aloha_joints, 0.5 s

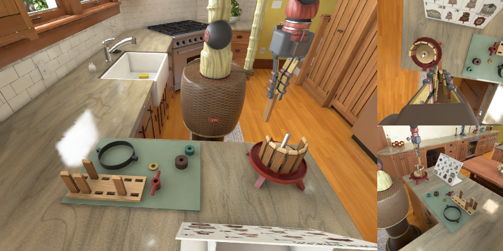R joints -19 -9 29 105 -2 54 9, 479 138 364, 1 -1 -100, 19 -98 1, 10. Torso joints 413. Base. Camera 1028 -127 653, -79 -1 -62, -2 100 1
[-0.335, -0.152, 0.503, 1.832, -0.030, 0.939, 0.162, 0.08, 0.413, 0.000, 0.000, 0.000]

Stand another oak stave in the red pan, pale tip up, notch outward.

[-0.606, -0.013, 0.524, 1.731, -0.016, 0.888, 0.142, 0.00, 0.413, 0.000, 0.000, 0.000]
